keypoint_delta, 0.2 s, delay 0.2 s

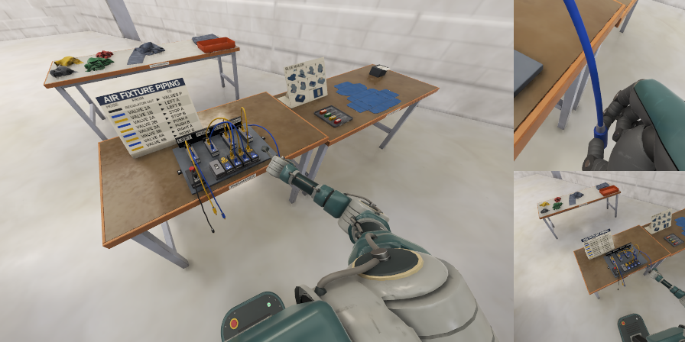R 120 682 554, -18 95 26, 81 -1 59, 1, tips 20 35 106, 18 58 108, 6 44 68, -10 40 61, -20 36 57. Base. Head -23 50. Camera 1563, 0 77 63, 100 0 0

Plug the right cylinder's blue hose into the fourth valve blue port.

R483425493477485528469485524t500520488i505480486m500500501r500500500l501500500 E500499
